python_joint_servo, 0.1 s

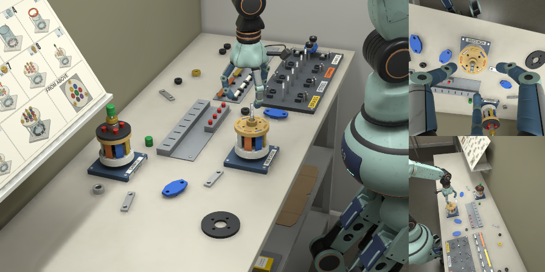R joints 0 -1 123 1 52 -40, 343 3 204, -1 1 -100, 77 64 0, 81, tips 0 -49 147, 42 24 147, -41 24 147. Torso joints 280. Base. Camera 636 1422 977, -10 -84 -52, -99 15 -4
arm.servo_j([-0.004, -0.022, 2.141, 0.012, 0.901, -0.704])
arm.gripper.move(0.081)
arm.move_thumb(0.000, -0.049, 0.147)
arm.move_index(0.042, 0.024, 0.147)
arm.move_middle(-0.041, 0.024, 0.147)
torso.move(0.280)
base.move(0.000, 0.000, 0.000)

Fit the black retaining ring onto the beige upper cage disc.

arm.servo_j([-0.127, 0.049, 2.067, -0.005, 0.900, -0.440])
arm.gripper.move(0.103)
arm.move_thumb(0.000, -0.060, 0.146)
arm.move_index(0.052, 0.030, 0.146)
arm.move_middle(-0.052, 0.030, 0.146)
